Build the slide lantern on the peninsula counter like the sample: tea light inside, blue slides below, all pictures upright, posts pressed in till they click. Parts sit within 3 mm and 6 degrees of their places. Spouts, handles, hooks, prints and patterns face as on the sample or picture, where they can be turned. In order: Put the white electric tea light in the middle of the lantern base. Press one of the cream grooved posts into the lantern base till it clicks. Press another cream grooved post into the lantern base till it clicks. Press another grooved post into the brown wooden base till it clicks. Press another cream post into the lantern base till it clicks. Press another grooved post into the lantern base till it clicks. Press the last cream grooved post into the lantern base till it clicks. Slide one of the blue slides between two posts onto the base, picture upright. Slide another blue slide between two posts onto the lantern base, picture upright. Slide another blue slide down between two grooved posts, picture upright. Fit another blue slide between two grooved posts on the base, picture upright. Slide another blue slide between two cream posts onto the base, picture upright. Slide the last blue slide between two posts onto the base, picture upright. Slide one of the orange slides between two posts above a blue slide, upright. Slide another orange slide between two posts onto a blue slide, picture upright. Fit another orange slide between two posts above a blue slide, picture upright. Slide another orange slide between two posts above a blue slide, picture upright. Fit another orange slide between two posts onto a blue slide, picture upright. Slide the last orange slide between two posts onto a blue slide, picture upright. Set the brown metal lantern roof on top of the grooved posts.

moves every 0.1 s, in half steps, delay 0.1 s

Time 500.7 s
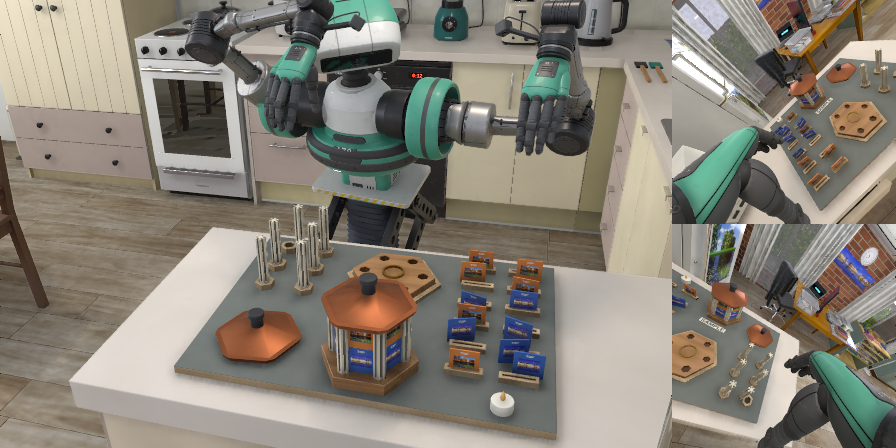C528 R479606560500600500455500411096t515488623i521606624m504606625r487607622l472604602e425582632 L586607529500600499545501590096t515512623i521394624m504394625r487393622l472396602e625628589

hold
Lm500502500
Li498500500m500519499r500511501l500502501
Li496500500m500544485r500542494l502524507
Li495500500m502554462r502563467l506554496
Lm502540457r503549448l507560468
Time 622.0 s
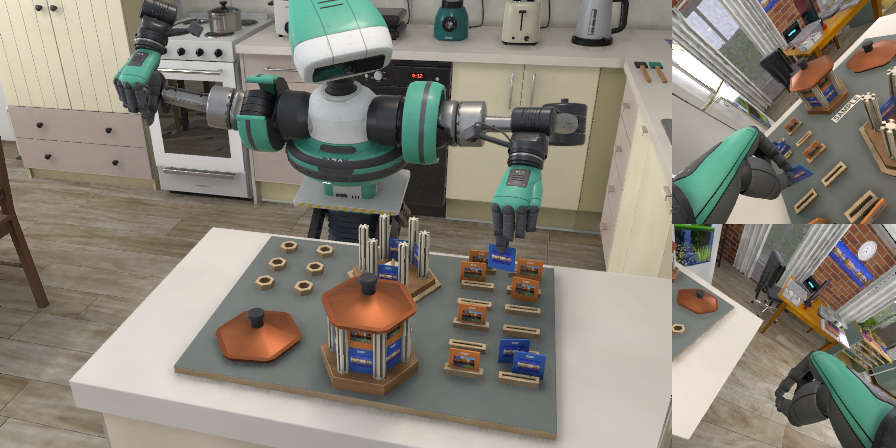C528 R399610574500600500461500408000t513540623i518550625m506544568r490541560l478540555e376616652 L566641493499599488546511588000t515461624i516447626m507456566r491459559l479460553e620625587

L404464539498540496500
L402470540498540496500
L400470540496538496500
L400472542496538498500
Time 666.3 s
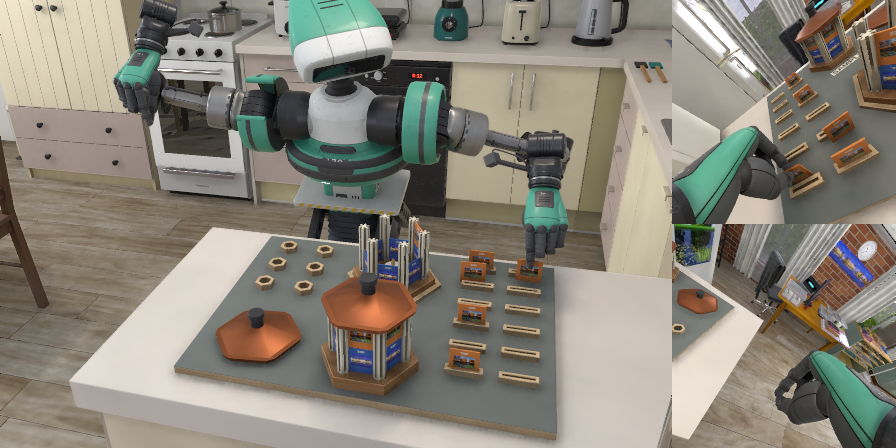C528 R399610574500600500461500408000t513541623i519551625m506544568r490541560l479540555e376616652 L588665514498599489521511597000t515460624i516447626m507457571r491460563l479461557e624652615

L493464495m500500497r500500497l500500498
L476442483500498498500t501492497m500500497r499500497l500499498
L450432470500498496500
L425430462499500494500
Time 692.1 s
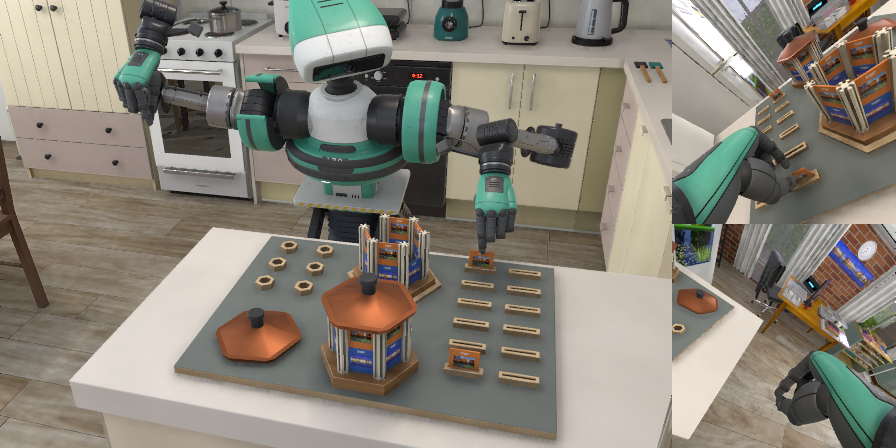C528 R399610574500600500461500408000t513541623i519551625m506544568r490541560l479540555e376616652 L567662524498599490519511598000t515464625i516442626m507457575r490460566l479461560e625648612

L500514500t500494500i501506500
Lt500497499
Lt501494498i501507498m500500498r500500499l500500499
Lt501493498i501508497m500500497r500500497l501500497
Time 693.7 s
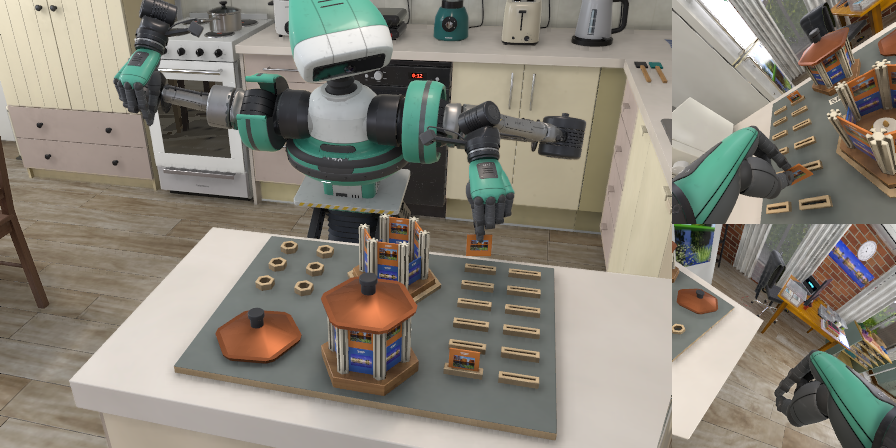C528 R399610574500600500461500408000t513541623i519551625m506544568r490541560l479540555e376616652 L563650517503599489495511599000t515460624i516446626m507456566r490459559l479459553e624637598

L458462465499464494500
L454462469500462496500e448426417
L450464471499462494500
L449468476501462494500
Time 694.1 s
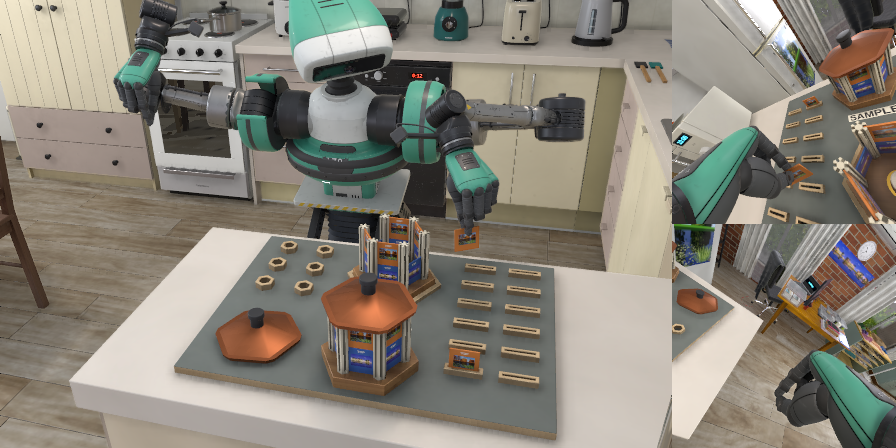C528 R399610574500600500461500408000t513541623i519551625m506544568r490541560l479540555e376616652 L555642510509599490470512595000t515460624i516446626m507456565r490459558l478459552e617620581

L447464478502464496500
L444466484502464496500e420426449
Rt502503500 L443468491502464496500e413420462
L443468494501462494500e408416474
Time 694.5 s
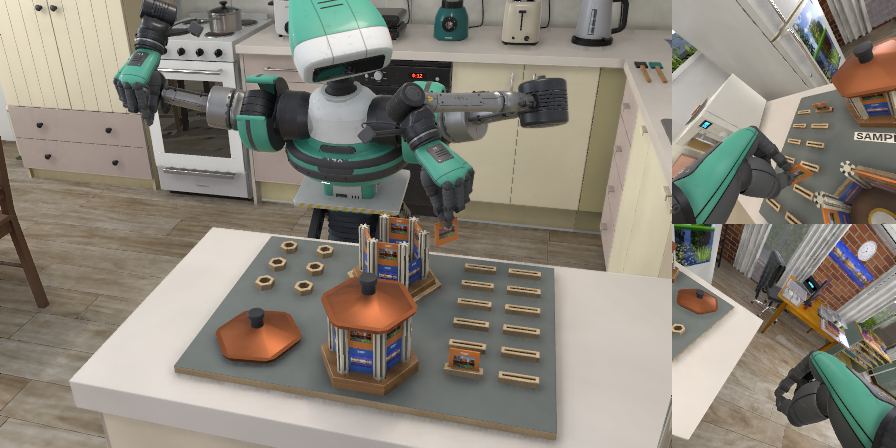C528 R399610574500600500461500408000t513541623i519551625m506544568r490541560l479540555e376616652 L544636506515599495447512584000t515460624i516446626m507456565r490459558l478459552e602606568

L444470500502464496500e407428481
Rt501503499 L448476504502468496500e418450483
L459486509502476498500
L475498509502484498500
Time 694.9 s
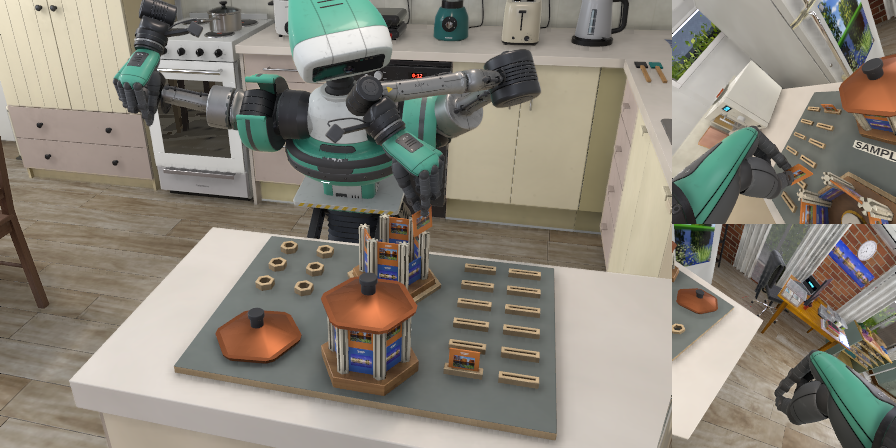C528 R399610574500600500461500408000t513541623i519551625m506544568r490541560l479540555e376616652 L533630506518598500429513569000t515460624i516446626m507456565r490459558l478459552e584592563

L489508505
L498514502
hold
hold
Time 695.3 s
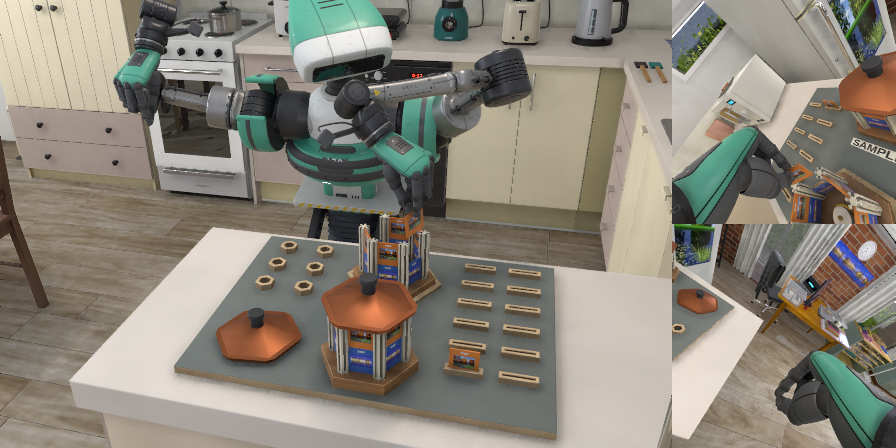C528 R399610574500600500461500408000t513541623i519551625m506544568r490541560l479540555e376616652 L531632507519598501426513566000t515460624i516446626m507456565r490459558l478459552e579591562

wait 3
L500502500500500502500
L500506498
L500508498500498502500
L500510500
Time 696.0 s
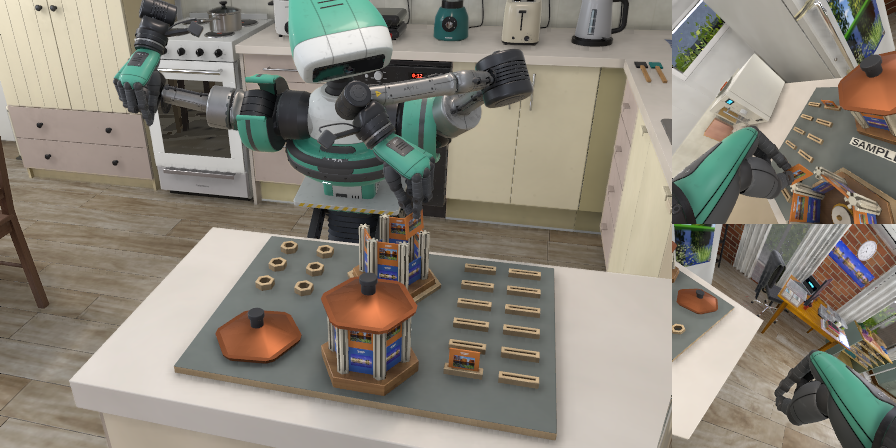C528 R399610574500600500461500408000t513541623i519551625m506544568r490541560l479540555e376616652 L531633507518598501426512566000t515460624i516446626m507456565r490459558l478459552e579591561

L498510500
L496506498
L498504498498500502500
L500506500496500504500
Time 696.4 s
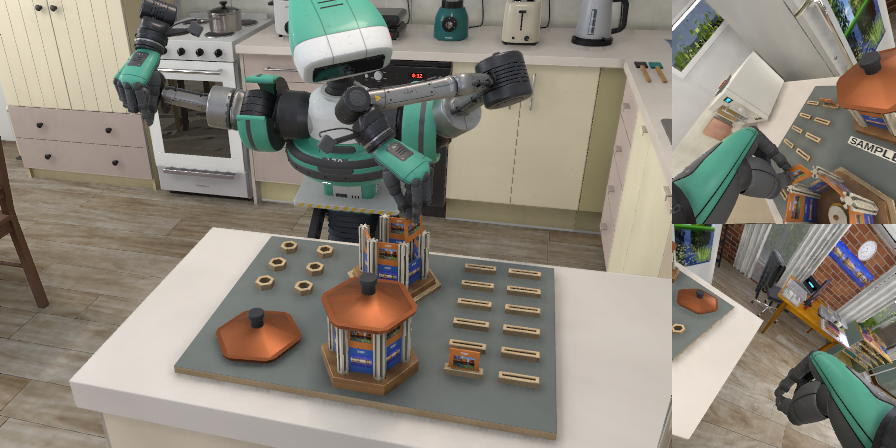C528 R399610574500600500461500408000t513541623i519551625m506544568r490541560l479540555e376616652 L530634507517598501425512565000t515460624i516446626m507456565r490459558l478459552e579592561

L504508504495500507500
Rt501502499 L505508506493500507500
L505510506493500507500
L505510506
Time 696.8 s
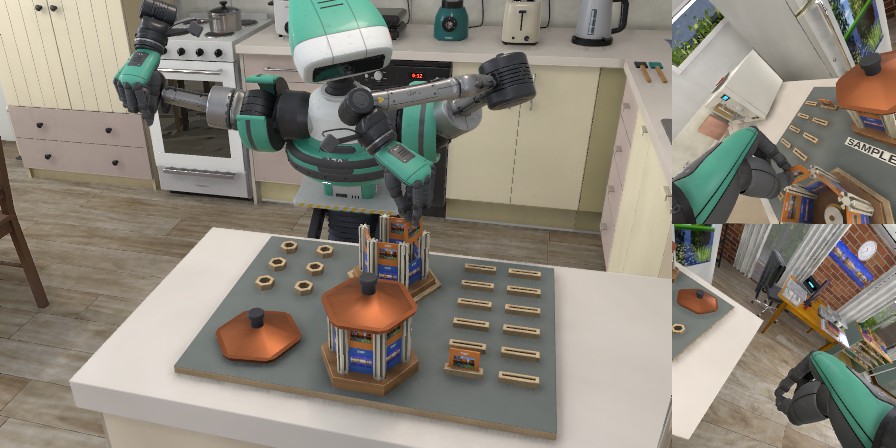C528 R399610574500600500461500408000t513541623i519551625m506544568r490541560l479540555e376616652 L531636507513599497425512565000t515459624i516446626m507456565r490459558l478459552e582593562

L504510504
L504506502
L502502502
hold
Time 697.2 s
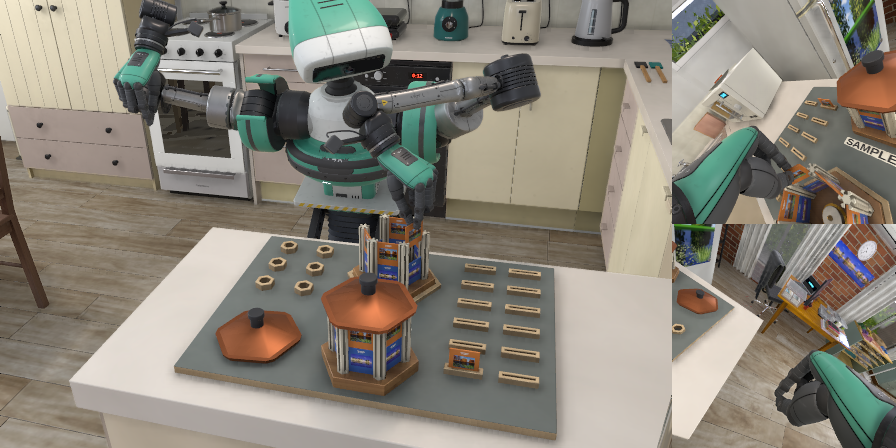C528 R399610574500600500461500408000t513541623i519551625m506544568r490541560l479540555e376616652 L531638508512599496425512565000t515459624i516446626m507456565r490459558l478459552e583593562

hold
hold
L500514500
L500528500
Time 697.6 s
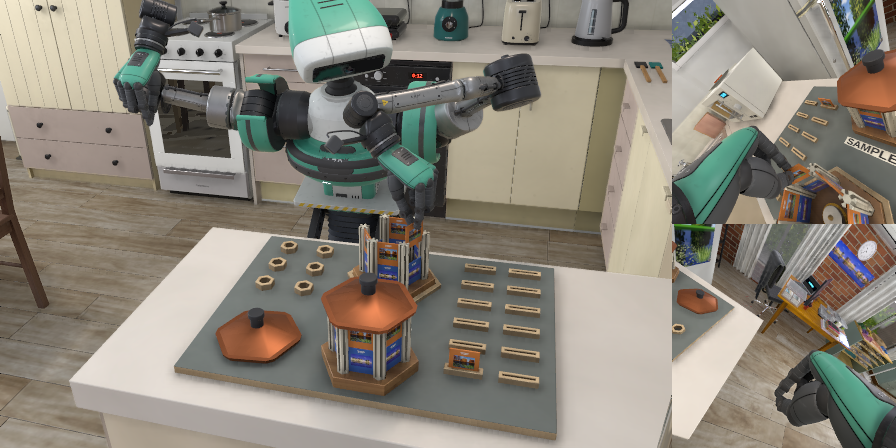C528 R399610574500600500461500408000t513541623i519551625m506544568r490541560l479540555e376616652 L531638508512599496425512565000t515459624i516446626m507456565r490459558l478459552e583593562

L502536500
L502532500t501495499i501507498
L500526500t500498499i500502499
L500518500t500501500i500499500
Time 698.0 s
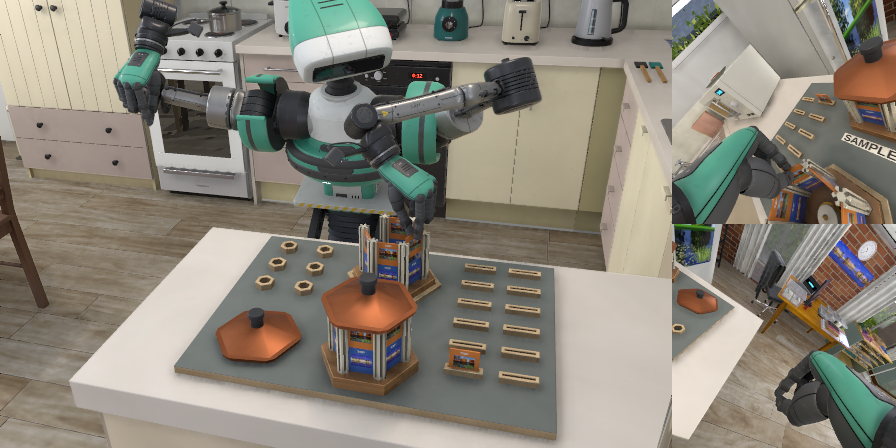C528 R399610574500600500461500408000t513541623i519551625m506544568r490541560l479540555e376616652 L532644508512599496425512565000t515460624i516446626m507456565r490459558l478459552e584595561

Li500498500
L500502500t500502500i500498500
Rt501503500 Lt500502500i499498500
Lt500505500i499494500m500500501r500500501l500501501
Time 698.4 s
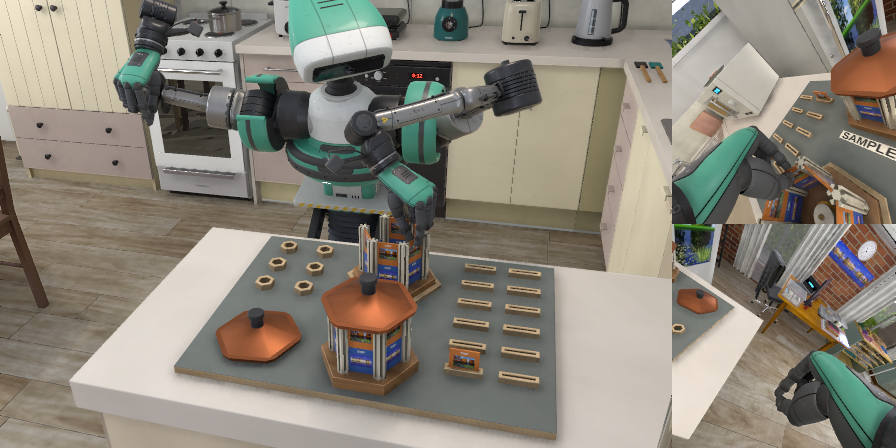C528 R399610574500600500461500408000t513541623i519551625m506544568r490541560l479540555e376616652 L531646507512599496425512565000t514462624i516444626m507456565r490459558l478459552e584596561

Li499495500m500500502r500500503l501502503
Lr500500504l500501502
Li500499500m500502505r500500504l500500502
L500490502t501501500l500500502
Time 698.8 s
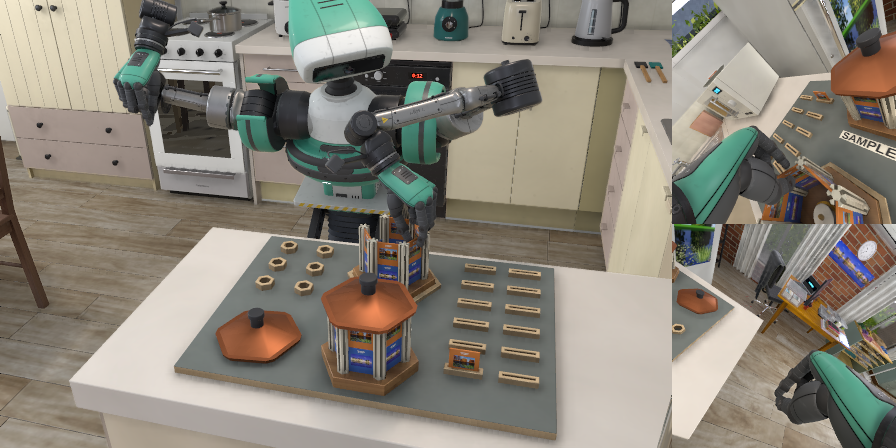C528 R399610574500600500461500408000t513541624i519551625m506544568r490541560l479540555e376616652 L531647507512599496425512565004t514466624i515439626m507456567r490459562l478460555e584596561

L500472502m500501504r500500502
L501464494500504500500r500500502l500500502e502496504
L504472479500510500500m500500502
L510488463500518500500m500499502l500500502
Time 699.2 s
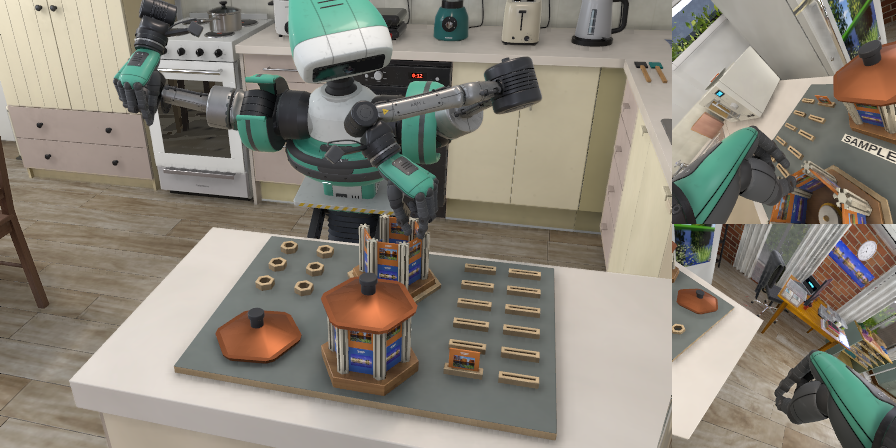C528 R399610574500600500461500408000t513541624i519551625m506544568r490541560l479540555e376616652 L532641507512599496426512566004t515467624i516439626m507457572r490459564l478460557e584595561

L514498444500526500500r500501501
L518506431498534502500
L520510427498538502500r500501501l501501501
L520514427498538502500
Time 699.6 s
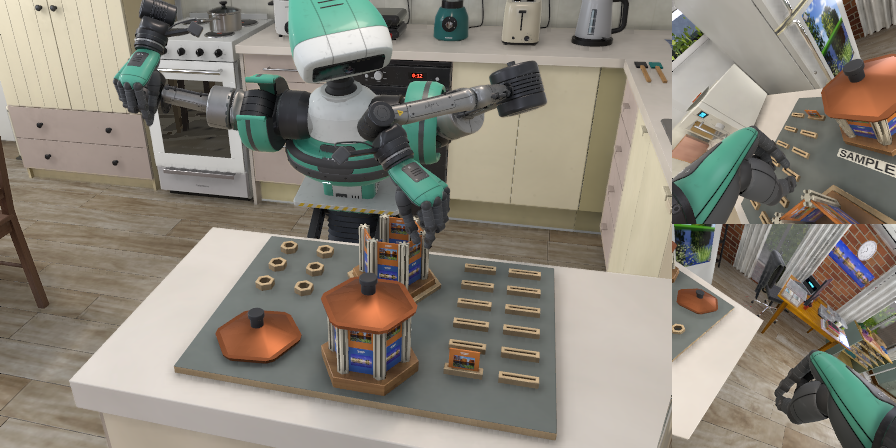C528 R399610574500600500461500408000t513541624i519551625m506544568r490541560l479540555e376616652 L534641495511599494440511579004t515467624i516439626m507457574r490460566l478460559e587597562

L518514425498538502500
L518514425496538504500
L518516425496540504500
L520516425498538504500
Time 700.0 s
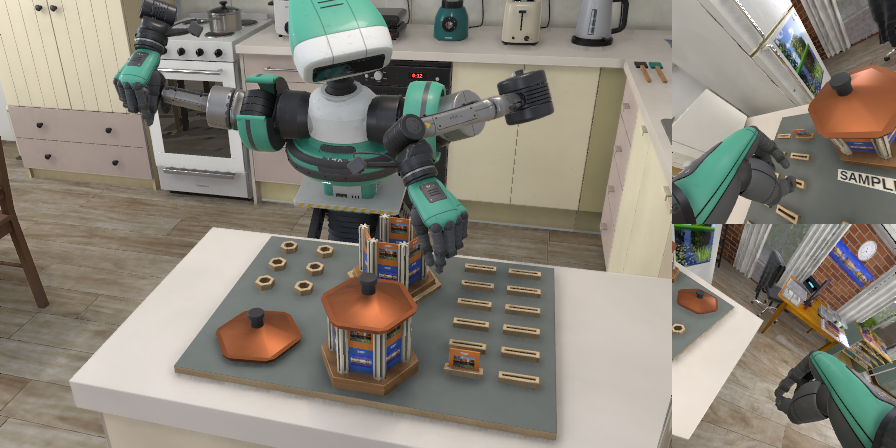C528 R399610574500600500461500408000t513541624i519551625m506544568r490541560l479540555e376616652 L538644480507599491462511592004t515467624i516439626m507457574r490460566l479461560e591601562

L520518427498538502500
L520518427498538502500e505532487
Rt501502499 L520520425498538504500
L520522425498538504500
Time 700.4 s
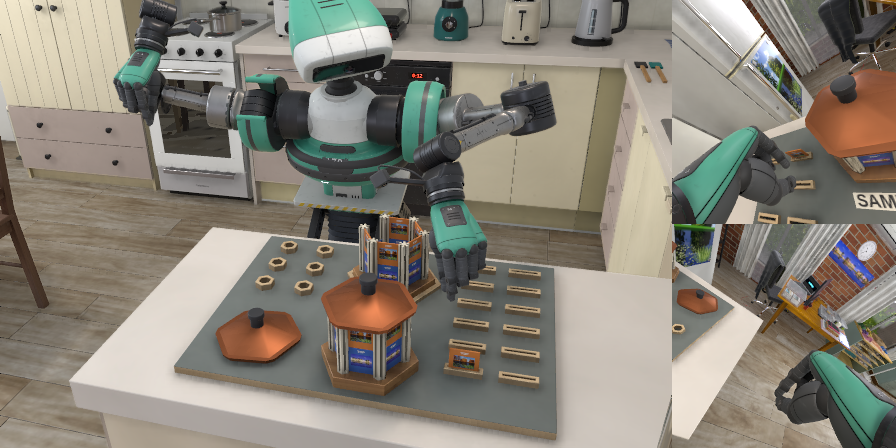C528 R399610574500600500461500408000t513541624i519551625m506544568r490541560l479540555e376616652 L542648465504599490488510599004t515467624i516439626m507457574r490460566l479461560e592606560

L518524427498538504500
L515528438498536502500
L512532450498530502500
L506532469498520502500
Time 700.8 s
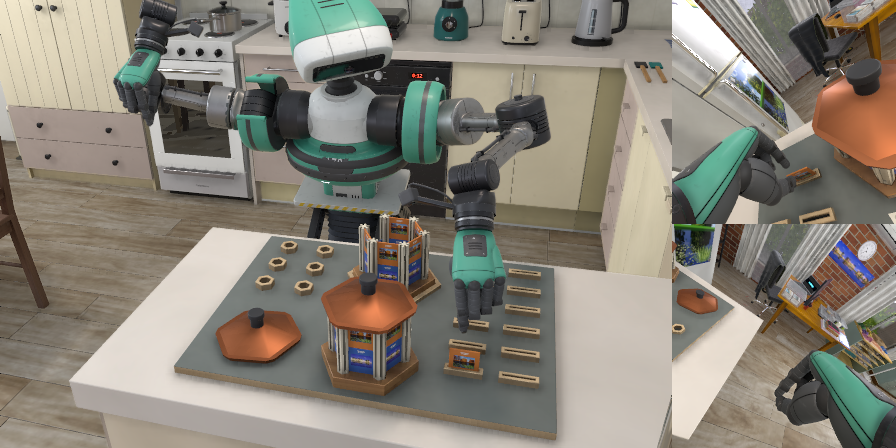C528 R399610574500600500461500408000t513541623i519551625m506544568r490541560l479540555e376616652 L545653452500600490513510599004t515467624i516439626m507457574r490460566l479461560e589612556

L502526486498510502500e495508494
L500518498e500496500
hold
hold
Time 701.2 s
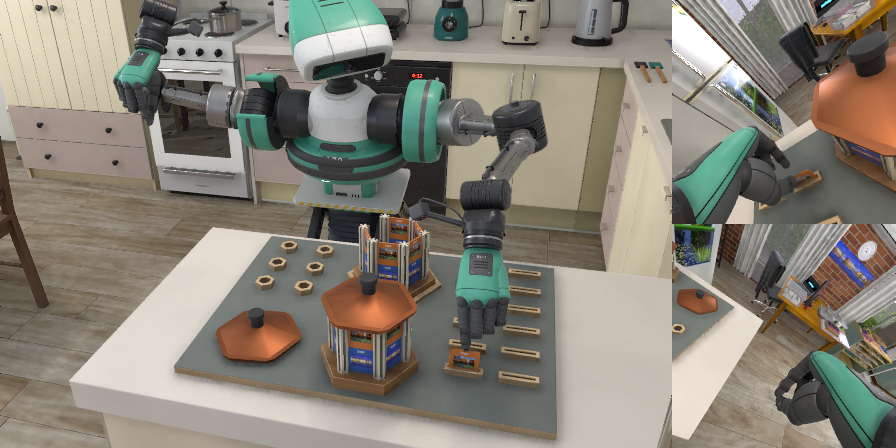C528 R399610574500600500461500408000t513541623i519551625m506544568r490541560l479540555e376616653 L546658449498599490520510598004t515467624i516439626m507457574r490460566l479461560e587614554

hold
Rt501503499
hold
hold
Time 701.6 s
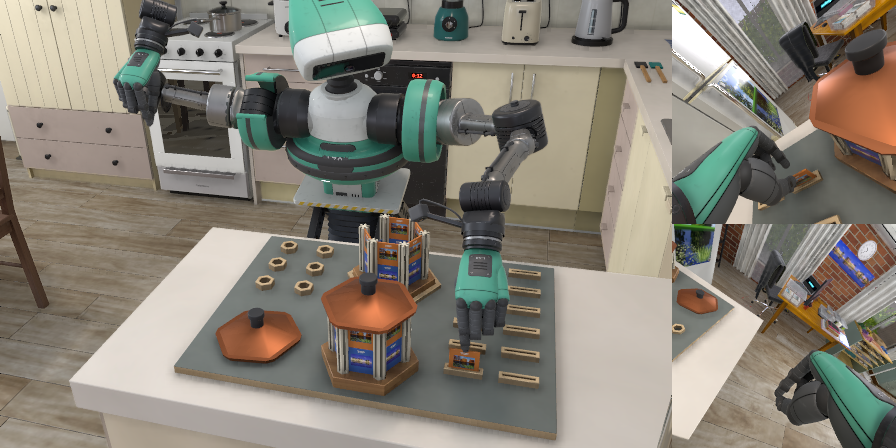C528 R399610574500600500461500408000t513541623i519551625m506544568r490541560l479540555e376616653 L546658449498599490519511598004t515467624i516439626m507457574r490460566l479461560e587614554

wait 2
L502512500500498500500
L502524500t500497500i501504500
L502530500t500495500i501506500
L500524500t500495500i501507500
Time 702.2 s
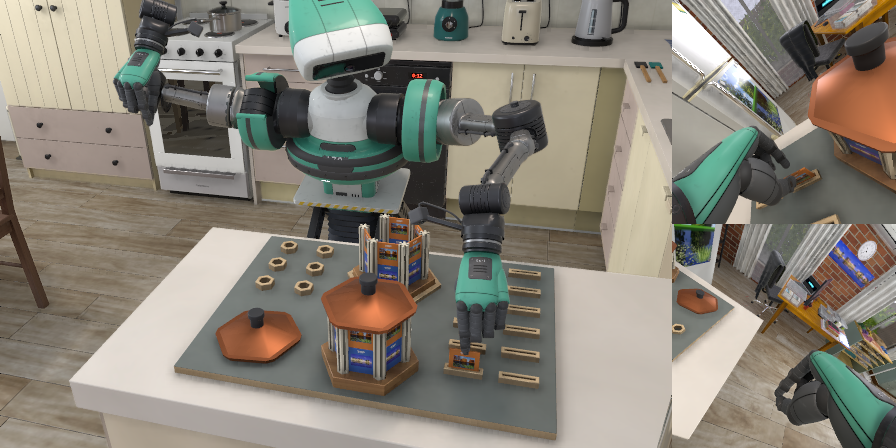C528 R399610574500600500461500408000t513541623i519551625m506544568r490541560l479540555e376616653 L546661449498599490519511598002t515466625i516441626m507457574r490460566l479461560e588615554

L500514500t500495500i501507499
Lt499495500i500505499
Lt500499499i500503499
Lt501495498i501507498m500500499r500500499l500500499
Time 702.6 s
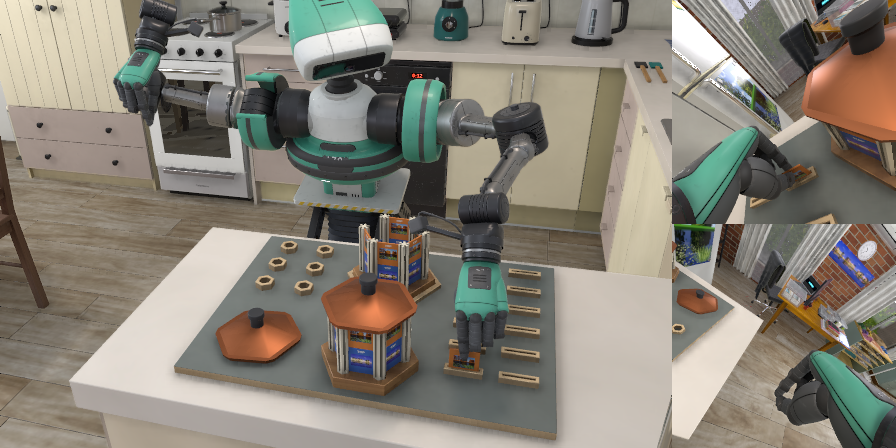C528 R399610574500600500461500408000t513541623i519551625m506544568r490541560l479540555e376616653 L546663449498599490519511598000t515462625i517447626m507457574r490460566l479461560e588615554

Lt501494497i502508497m500500497r500500497l501500497
Rt501502499 L500500500t500493498i501507498
Lm500500497r500500497l501500497
L500490502m500500497r500500497
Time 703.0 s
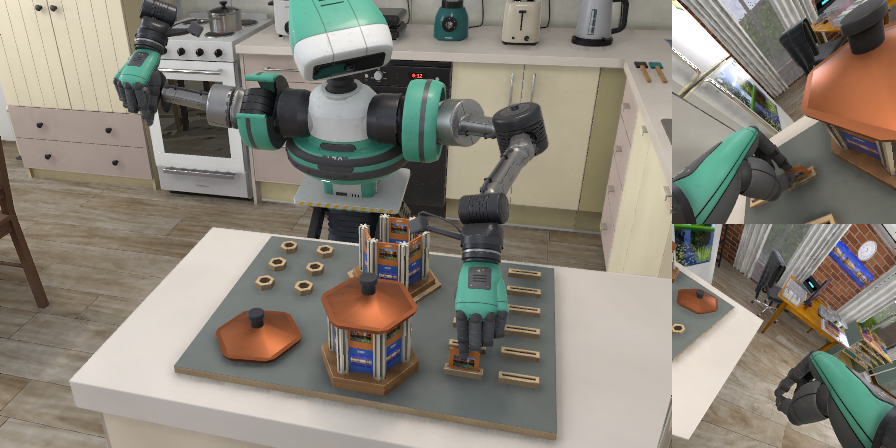C528 R399610574500600500461500408000t513541623i519551625m506544568r490541560l479540555e376616653 L546663449498599490519511598000t515461624i517448626m507456571r490460564l479461557e588615554

L500472500t501493498m500500497r500500497l500500498
L500454502500506500500
L500448504500516500500m500500497r500499498l500499498
L504448514500528498500
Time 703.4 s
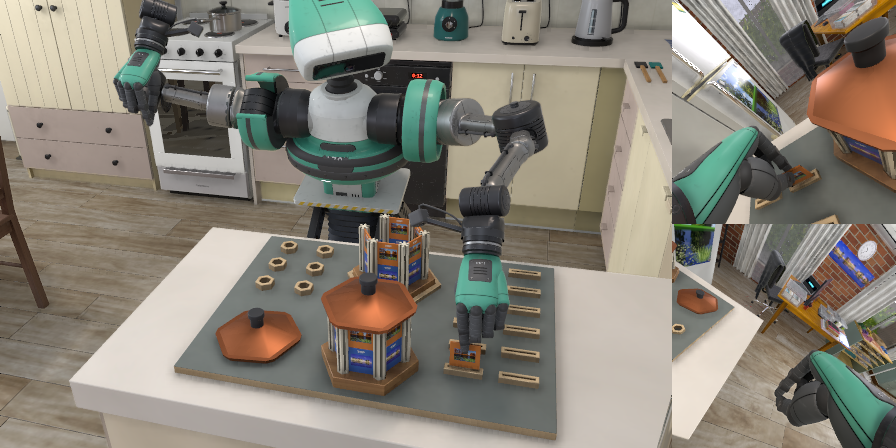C528 R399610574500600500461500408000t513541623i519551625m506544568r490541560l479540555e376616653 L546657449498599490521511597000t515461624i516448626m507456568r490460560l479461555e588614554

L505448524500534498500
L504450534498538498500m500499499r499499499l500499499
L501454542498540498500
L498460549500540498500e527492521
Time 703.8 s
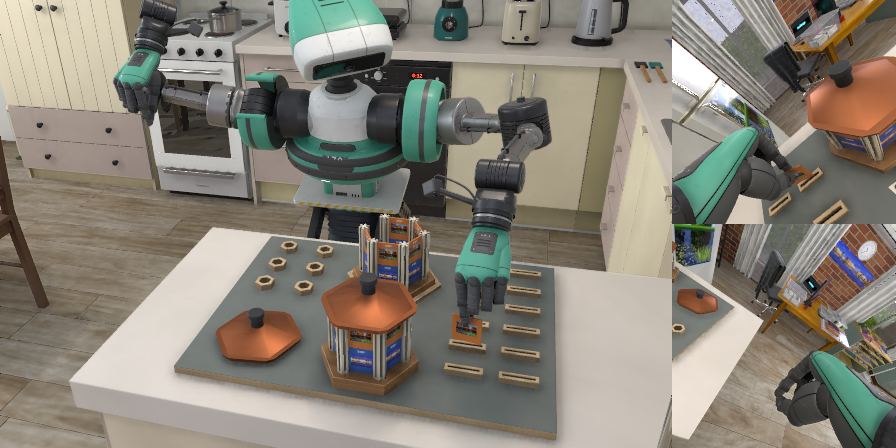C528 R399610574500600500461500408000t513541623i519551625m506544568r490541560l479540555e376616653 L546649453498599489541511591000t515461624i516448626m507456566r490459559l479460553e591613556

L496466553500538498500
L494474555500538498500
L492472555500540500500
L491476557500540500500
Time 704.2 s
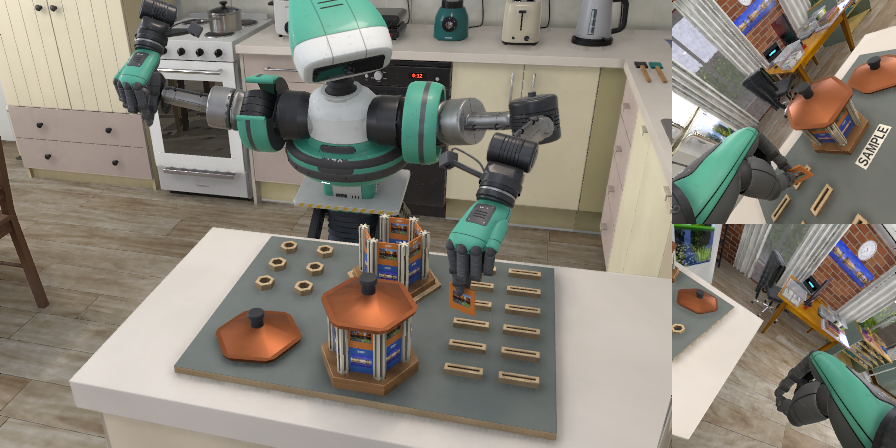C528 R399610574500600500461500408000t513541623i519551625m506544568r490541560l479540555e376616652 L545642463497599489564511576000t515461624i516448626m507455565r490459559l478459553e597612561

L489478558500540500500
L487480558498538498500
Rt502503500 L484482556498538498500
L483484558500538500500
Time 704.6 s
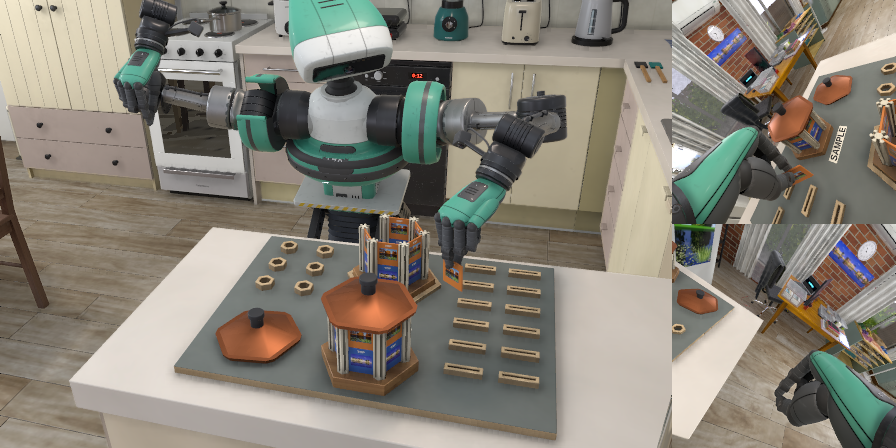C528 R399610574500600500461500408000t513541623i519551625m506544568r490541560l479540555e376616652 L543637475495599489582511556000t515461624i516448626m507455565r490459559l478459553e601613564

L483484558500540500500
Rt501503499 L482484556500540500500
L480484557498540500500
L480486557498538500500
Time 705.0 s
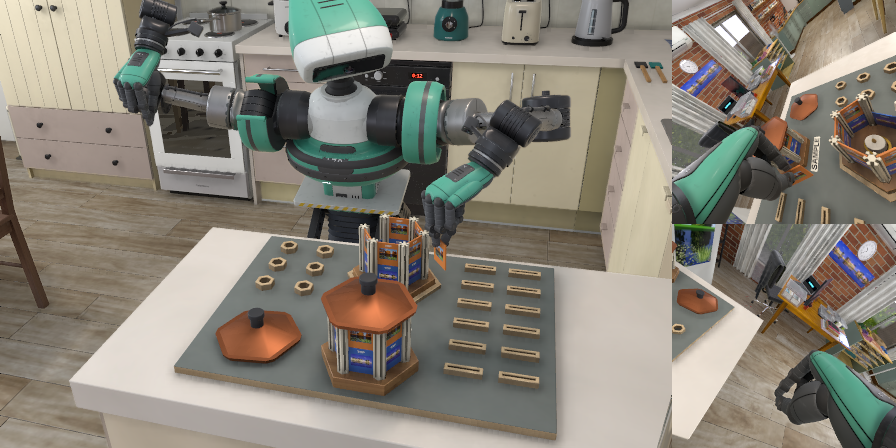C528 R399610574500600500461500408000t513541623i519551625m506544568r490541560l479540555e376616652 L539634487492599489595511531000t515461624i516448626m507455565r490459559l478459553e604614566

L478486557498538500500
L476488555500538500500
L474488555500540500500
L474488555498540500500
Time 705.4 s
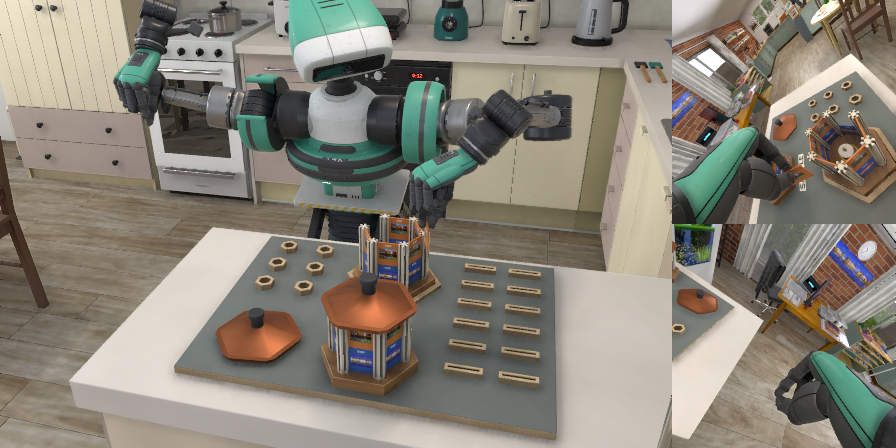C528 R399610574500600500461500408000t513541623i519551625m506544568r490541560l479540555e376616652 L535632498490599490599511504000t515461624i516448626m507455565r490459559l478459553e605614567

L472488554498540500500
L472490554498538500500
L470490552498538500500
L468492552498538502500e488504487
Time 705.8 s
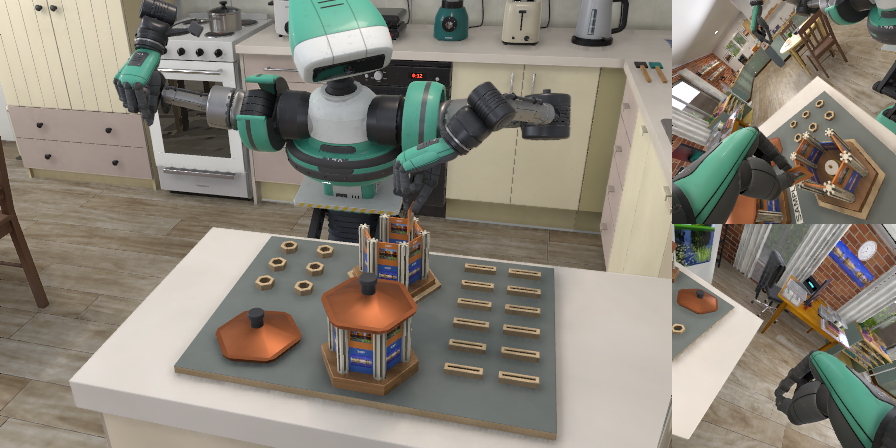C528 R399610574500600500461500408000t513541623i519551625m506544568r490541560l479540555e376616652 L529630509487599491597510477000t515461624i516448626m507455565r490459559l478459553e604613567

L466492552500540502500
L466496550500540502500
L463496547498538500500
L465504542498534500500
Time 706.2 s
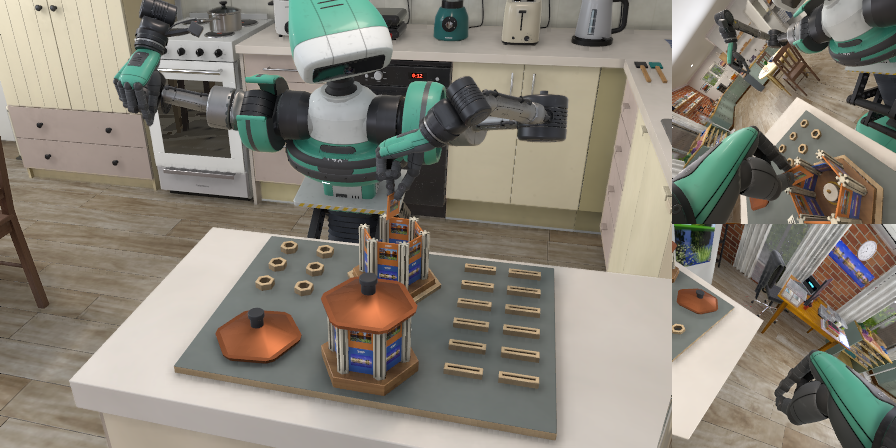C528 R399610574500600500461500408000t513541623i519551625m506544568r490541560l479540555e376616652 L521628521484599494585510448000t515461624i516448626m507455565r490459559l478459553e600612563

L468508534500530502500
Rt501502499 L478516521500522502500
L489520509
L498518502
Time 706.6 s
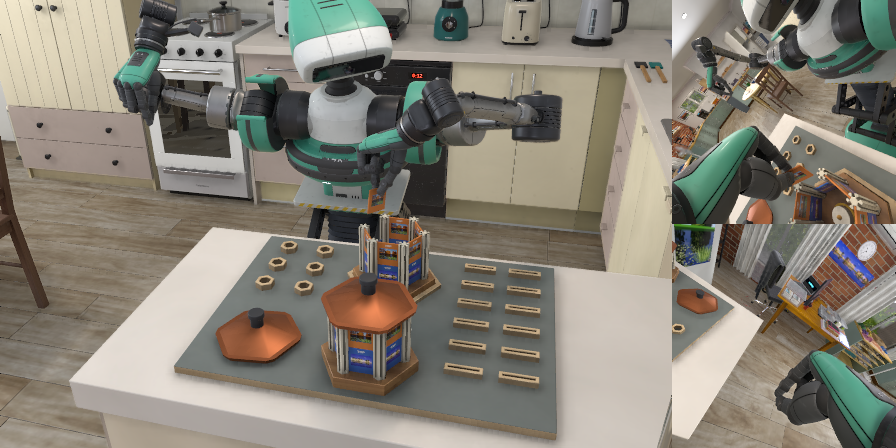C528 R399610574500600500461500408000t513541623i519551625m506544568r490541560l479540555e376616652 L516630526483598496574510434000t515461624i516448626m507455565r490459559l478459553e597612561

hold
hold
L500500502
hold
L500500500
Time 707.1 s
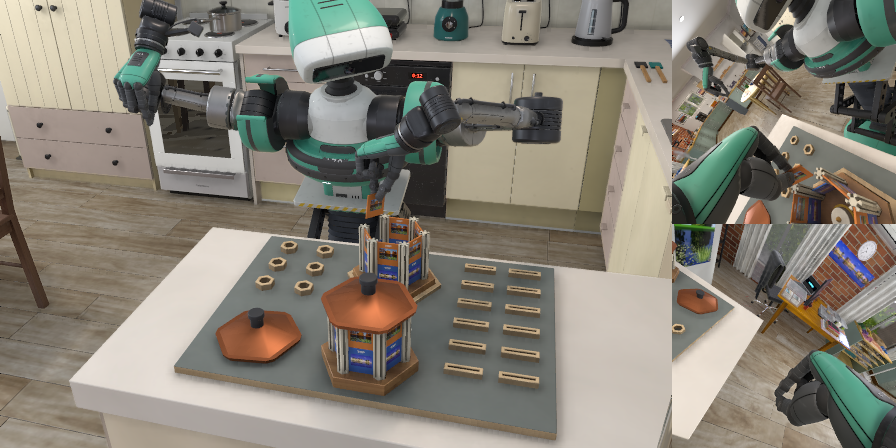C528 R399610574500600500461500408000t513541623i519551625m506544568r490541560l479540555e376616652 L516632527483598496574510433000t515461624i516448626m507455565r490459559l478459553e598613561

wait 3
L500502500
L498506500502500498500
L498510500504498496500
L500510500
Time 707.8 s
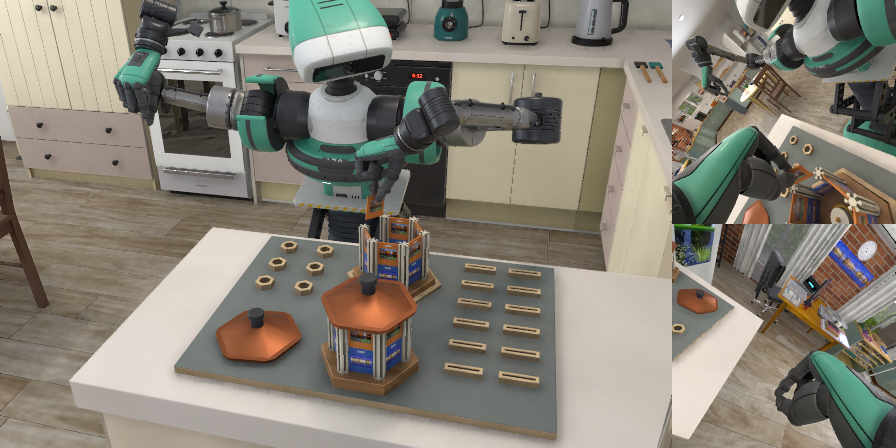C528 R399610574500600500461500408000t513541623i519551625m506544568r490541560l479540555e376616652 L515633527484599497574510433000t515461624i516448626m507455565r490459559l478459553e598613561

L502510502
L504506504
L502504502
L500506500504500496500
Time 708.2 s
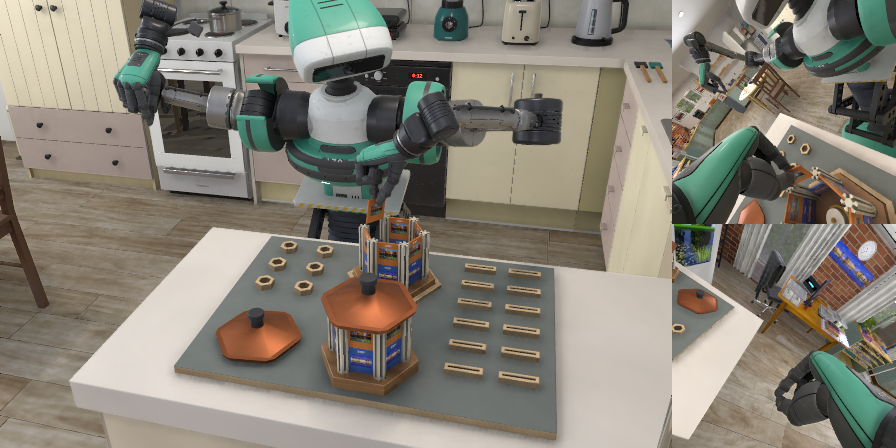C528 R399610574500600500461500408000t513541623i519551625m506544568r490541560l479540555e376616652 L516635527485599498574510434000t515461624i516448626m507455565r490459559l478459553e598613561

L496508496505500493500
Rt501503500 L496510496507500493500
L496510496506500495500
L496510496
